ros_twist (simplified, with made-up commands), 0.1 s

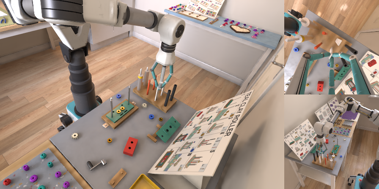R 552 103 118, 1 0 -100, 100 2 1, 5, tips 0 -12 200, 5 4 200, -7 5 200. Base. Camera 835 -450 637, -41 60 -69, 76 64 10

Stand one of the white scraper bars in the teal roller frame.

twist: {linear: {x: 0.000, y: 0.000, z: 0.000}, angular: {x: 0.00, y: 0.00, z: 0.00}}
gripper: {position: 0.000}
thumb: {thumb_x: 0.000, thumb_y: 0.037, thumb_z: -0.015}
index: {index_x: -0.024, index_y: -0.014, index_z: -0.019}
middle: {middle_x: 0.037, middle_y: -0.023, middle_z: -0.022}
cmd_vel: {linear: {x: 0.000, y: 0.000}, angular: {z: 0.00}}
